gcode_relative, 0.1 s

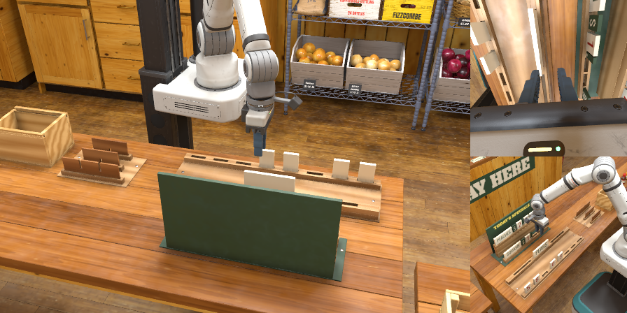R 370 -429 188, 0 0 -100, 11 -99 0, 26. Base. Camera 735 -1455 885, -32 77 -55, 93 38 -2

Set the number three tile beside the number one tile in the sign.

G91 G1 X-4.4 Y20.4 Z-8.1
